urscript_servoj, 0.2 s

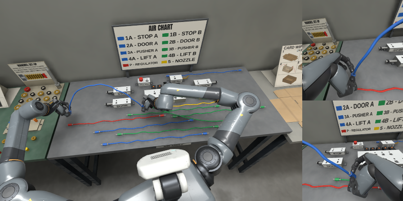R joints 84 91 -70 125 -105 58 -66, 523 -125 110, 24 59 -77, 81 -56 -17, 2, tips 18 33 108, 25 56 108, 6 46 63, -14 44 55. L joints 83 72 -79 63 -60 59 -167, 687 261 110, -15 -43 -89, -99 0 16, 1, tips 17 -34 108, 25 -57 109, 6 -45 63, -14 -43 56. Torso joints 517. Base. Camera -12 64 854, 58 -27 -77, -45 -89 -3
servoj([1.4653, 1.5909, -1.2163, 2.1844, -1.8390, 1.0174, -1.1590]) # right
rq_move(250) # right
set_thumb([0.018, 0.033, 0.108]) # right
set_index([0.025, 0.056, 0.108]) # right
set_middle([0.006, 0.046, 0.063]) # right
set_ring([-0.014, 0.044, 0.055]) # right
servoj([1.4457, 1.2583, -1.3798, 1.0949, -1.0514, 1.0340, -2.9085]) # left
rq_move(253) # left
set_thumb([0.017, -0.034, 0.108]) # left
set_index([0.025, -0.057, 0.109]) # left
set_middle([0.006, -0.045, 0.063]) # left
set_ring([-0.014, -0.043, 0.056]) # left
set_torso([0.517])
set_base([0.000, 0.000, 0.0000])

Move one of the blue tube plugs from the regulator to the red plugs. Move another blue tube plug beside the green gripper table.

servoj([1.4616, 1.5865, -1.2196, 2.1738, -1.8379, 1.0124, -1.1665]) # right
rq_move(255) # right
set_thumb([0.020, 0.042, 0.105]) # right
set_index([0.024, 0.045, 0.101]) # right
set_middle([0.006, 0.045, 0.062]) # right
servoj([1.4468, 1.2409, -1.3826, 1.0738, -1.0509, 1.0378, -2.9136]) # left
rq_move(255) # left
set_thumb([0.022, -0.054, 0.096]) # left
set_index([0.024, -0.039, 0.096]) # left
set_ring([-0.013, -0.042, 0.056]) # left
set_base([-0.028, -0.001, 0.0487])
